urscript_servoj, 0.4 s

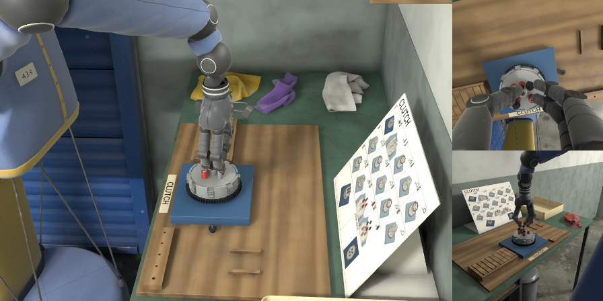R joints 129 27 -125 117 -61 23 -90, 677 -112 939, 1 0 -100, -9 -100 0, 18, tips 0 -21 177, 15 20 178, -15 20 178. Torso joints 556. Base. Camera 1049 -1318 1805, -23 80 -56, 96 26 -3
servoj([2.2497, 0.4763, -2.1889, 2.0400, -1.0661, 0.4013, -1.5729])
rq_move(224)
set_thumb([0.000, -0.021, 0.177])
set_index([0.015, 0.020, 0.178])
set_middle([-0.015, 0.020, 0.178])
set_torso([0.556])
set_base([0.000, 0.000, 0.0000])

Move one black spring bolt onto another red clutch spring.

servoj([2.2064, 0.5005, -2.1274, 2.0288, -1.1304, 0.3897, -0.8808])
rq_move(225)
set_thumb([0.000, -0.022, 0.176])
set_index([0.015, 0.019, 0.178])
set_base([0.000, 0.000, -0.0001])
